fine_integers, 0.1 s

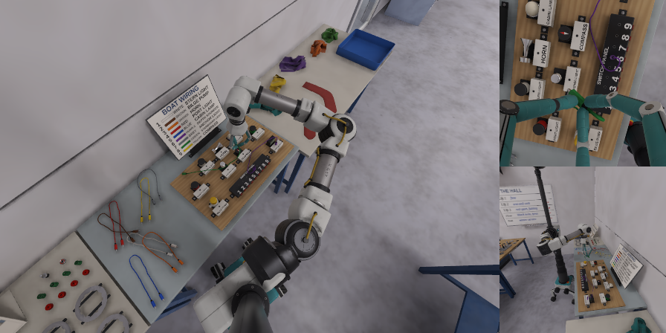R 489 -303 317, 11 -1 -99, -99 8 -11, 8, tips 0 -14 200, 9 4 199, -6 3 198. Base. Camera 32 -48 1099, 38 -27 -89, -59 -81 0
48887,-30274,31694,-20754,22511,-1304,758,0,-1372,19975,943,371,19893,-582,335,19846,0,0,0

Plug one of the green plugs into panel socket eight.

48632,-32412,29141,-19145,24794,-211,0,0,-1358,19973,144,226,19708,345,159,19534,1,-8,0
